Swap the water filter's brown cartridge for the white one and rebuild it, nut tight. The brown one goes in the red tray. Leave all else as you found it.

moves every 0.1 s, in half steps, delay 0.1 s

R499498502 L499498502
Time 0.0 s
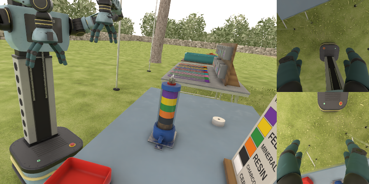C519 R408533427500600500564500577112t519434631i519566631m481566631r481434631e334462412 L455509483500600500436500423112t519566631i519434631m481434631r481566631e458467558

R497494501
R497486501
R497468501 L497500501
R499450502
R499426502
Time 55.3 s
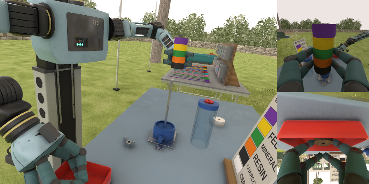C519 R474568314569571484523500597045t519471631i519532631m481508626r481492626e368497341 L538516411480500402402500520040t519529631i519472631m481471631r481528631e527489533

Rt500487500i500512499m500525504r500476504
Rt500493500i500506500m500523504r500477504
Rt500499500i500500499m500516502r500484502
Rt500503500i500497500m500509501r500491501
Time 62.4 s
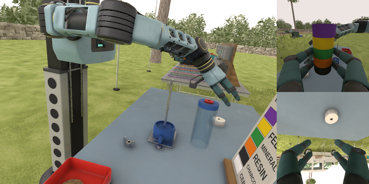C519 R588549401570571490514500599058t519463631i519537631m481537631r481463631e485495368 L558516443500500400400500500040t519529631i519472631m481472630r481528630e522489561

R509566543
R502546527
R500524512
R497510505500500500500
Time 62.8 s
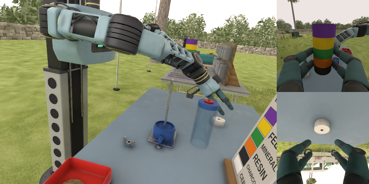C519 R589559408570571490514500599058t519463631i519537631m481537631r481463631e488500374 L558516443500500400400500500040t519529631i519472631m481472630r481528630e522489561

hold
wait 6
R496498495
hold
hold
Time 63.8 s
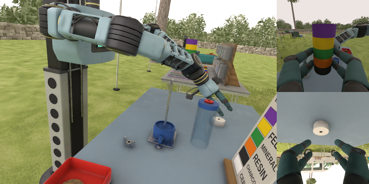C519 R589559408570571490514500599058t519463631i519537631m481537631r481463631e488500374 L558516443500500400400500500040t519529631i519472631m481472630r481528630e522489561

hold
hold
R500508496500506500500
R505518491500512500500
R508536491500514500500
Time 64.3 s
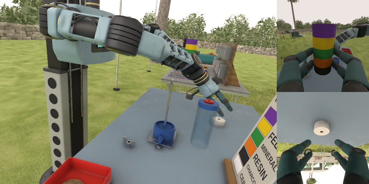C519 R590560407570571488516500599058t519463631i519537631m481537631r481463631e488501375 L558516443500500400400500500040t519529631i519472631m481472630r481528630e522489561

R510546492500514500500
R506548494
R504538498
R499522497
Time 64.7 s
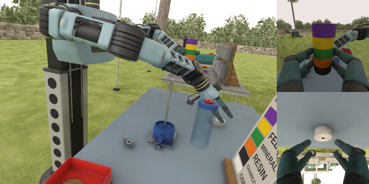C519 R591568406568571483523500597058t519463631i519537631m481537631r481463631e490506379 L558516443500500400400500500040t519529631i519472631m481472630r481528630e522489561

R498508499
R497502498
Rt500506500i500494500m500494500r500506500
Rt500512500i500488500m500488500r500512500
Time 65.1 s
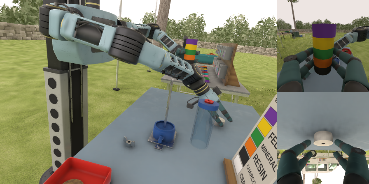C519 R592570405568571483523500597058t519463631i519537631m481537631r481463631e490507380 L558516443500500400400500500040t519529631i519472631m481472630r481528630e522489561

Rt500512500i500488500r500512500
Rt500512500i500488500m500488500r500512500
Rt500501499i500498499m500495500r500505500
Rt500506498i500488497m500493498r500507498
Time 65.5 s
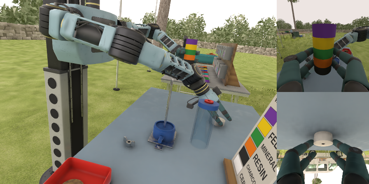C519 R592570405568571483523500597043t519472632i519531632m481524631r481476631e490507380 L558516443500500400400500500040t519529631i519472631m481472630r481528630e522489561

Rt500512496i500478493m500486495r500514495
Rt500517495i500472491m500481492r500520492 Lm500524492r500477493
Rt500517495m500484494r500516494
Rt500519495i500472491m500489496r500511496
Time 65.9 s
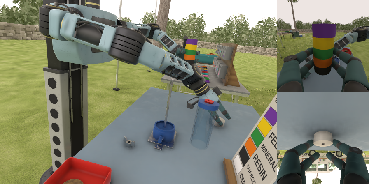C519 R592570405568571483523500597041t519472631i519529631m481510626r481490626e490507380 L558516443500500400400500500040t519529631i519472631m481472630r481528630e522489561

Rm500495499r500504499
Rm500497499
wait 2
R496488500
R496474500
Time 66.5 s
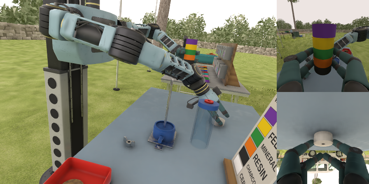C519 R592570406568571483523500597041t519473631i519530631m481506625r481493625e490507380 L558516443500500400400500500040t519529631i519472631m481472630r481528630e522489561

R496452500e499472490
R492432498501498498500e496460479
R477412500501494498500
R457402498500488500500
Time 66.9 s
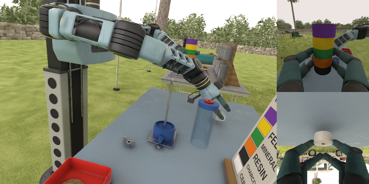C519 R591560406569571484522500597040t519473631i519529631m481506625r481493625e489501376 L558516443500500400400500500040t519529631i519472631m481472630r481528630e522489561

R440396499500484500500
R428394499500480500500
R424394499500478500500e451442433
R423394500500478500500e445444437
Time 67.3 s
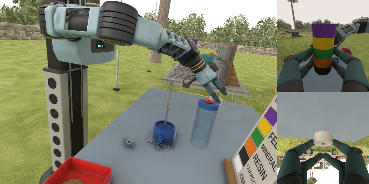C519 R580542406571570492512500599040t519473631i519529631m481506625r481493625e481491364 L558516443500500400400500500040t519529631i519472631m481472630r481528630e522489561

R424394499500478500500e446444447
R423394500502478501500
R423394500501478503500
R424396499499478502500
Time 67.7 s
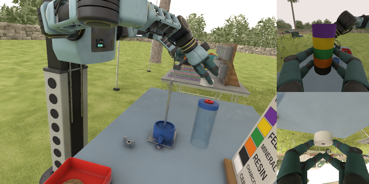C519 R567525406571570501499500600040t519473631i519529631m481506625r481493625e471482354 L558516443500500400400500500040t519529631i519472631m481472630r481528630e523489561

R430404500500478500500
R440416499500482500500
R455438501500486500500
R469458500500490500500
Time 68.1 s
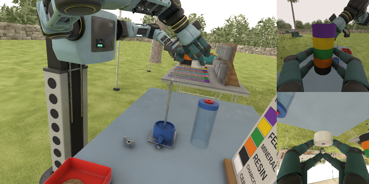C519 R557510406571570508488500599040t519473631i519529631m481506625r481493625e463478349 L558516443500500400400500500040t519529631i519472631m481472630r481528630e523489560

R483476501
R491488499
Re499492502
hold
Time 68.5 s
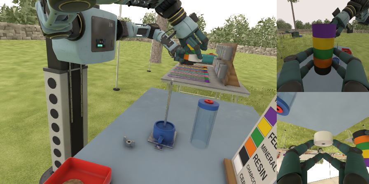C519 R555507406570570510486500599040t519473631i519529631m481506625r481493625e461477348 L558516443500500400400500500040t519529631i519472631m481472630r481528630e523489560

hold
hold
hold
B500499499
B499499497
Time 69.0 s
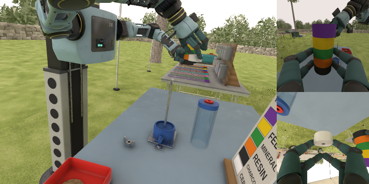C519 R555507406570570510486500599040t519473631i519529631m481506625r481493625e461476348 L558516443500500400400500500040t519529631i519472631m481472630r481528630e523489560

B499497494
B498496492
B498495490
B497495488
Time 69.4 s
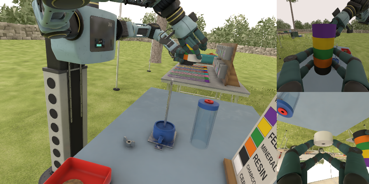C519 R552507403571570508488500599040t519473631i519529631m481506625r481493625e457476347 L557516439498500400400500502040t519529631i519472631m481472630r481528630e523489557

B497494486
B497493485
B497492484
B496491483
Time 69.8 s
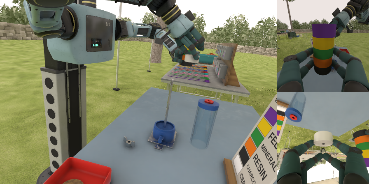C519 R547507396571570505492500600040t519473631i519529631m481506625r481493625e450476344 L553516432494500400400500506040t519529631i519472631m481472630r481528630e525489551

B496491482
B496491482
B496491482
B496491482
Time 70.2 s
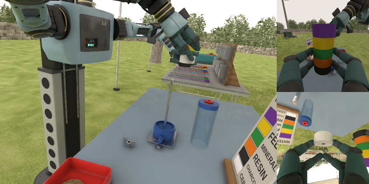C519 R541507387571570502497500600040t519473631i519529631m481506625r481493625e440476340 L548516423489500401401500511040t519529631i519472631m481472630r481528630e526489544

B496492483
B496493484
B496493485
B497493486
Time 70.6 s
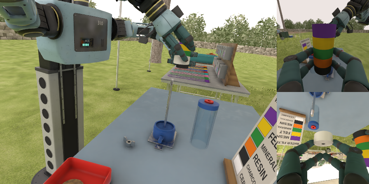C519 R534507380571570499502500600040t519473631i519529631m481506625r481493625e432476338 L543516416484500401401500516040t519529631i519472631m481472630r481528630e527489537

B498494488
B498495490
B498496492
B499497494
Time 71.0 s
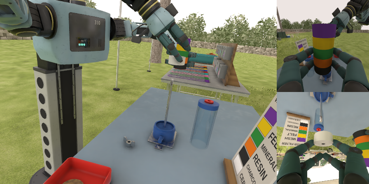C519 R530507375571570496505500600040t519473631i519529631m481506625r481493625e426476336 L540516410481500402402500519040t519529631i519472631m481472630r481528630e527489532

hold
hold
hold
hold
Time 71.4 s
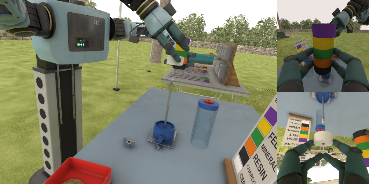C519 R529507374571570496506500600040t519473631i519529631m481506625r481493625e425476336 L540516410480500402402500520040t519529631i519472631m481472630r481528630e528489532

hold
hold
hold
R497508501
R497518501
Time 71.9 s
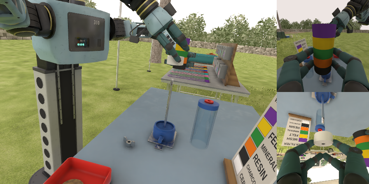C519 R529507374571570496506500600040t519473631i519529631m481506625r481493625e425476336 L540516410480500402402500520040t519529631i519472631m481472630r481528630e528489532

R495534501
R493546500
R495544501
R495534501
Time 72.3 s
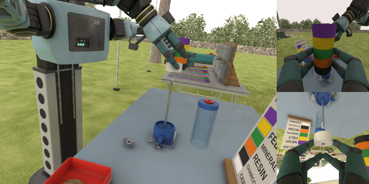C519 R529514374571570496506500600040t519473631i519529631m481506625r481493625e425479335 L540516410480500402402500520040t519529631i519472631m481472630r481528630e528489532

R496520502
hold
hold
hold
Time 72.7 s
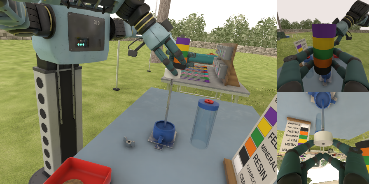C519 R529517374571570496505500600040t519473631i519529631m481506625r481493625e425480335 L540516410480500402402500520040t519529631i519472631m481472630r481528630e528489532

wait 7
R498500499501502503500
R499504497501502505500
R501506498500500507500
R501510498
R498512499501500503500
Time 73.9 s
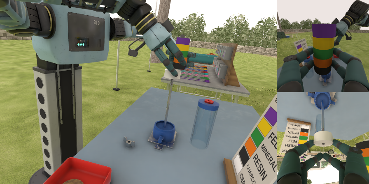C519 R529518374569572496506500600040t519473631i519529631m481506625r481493625e427480335 L540516410480500402402500520040t519529631i519472631m481472630r481528630e528489532

R498512499
R497512501
R497512501
R497514501
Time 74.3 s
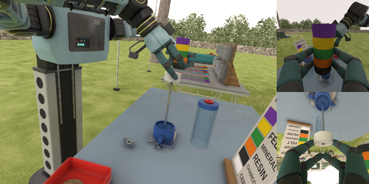C519 R529520374568573496506499600040t519473631i519529631m481506625r481493625e427481335 L540516410480500402402500520040t519529631i519472631m481472630r481528630e528489532

R497512501
R497512501
R497512501
R496512500
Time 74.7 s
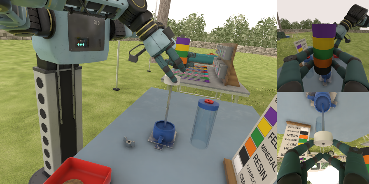C519 R529522374568573496506499600040t519473631i519529631m481506625r481493625e427482335 L540516410480500402402500520040t519529631i519472631m481472630r481528630e528489532

R497510498
R498508499
R498506499
hold
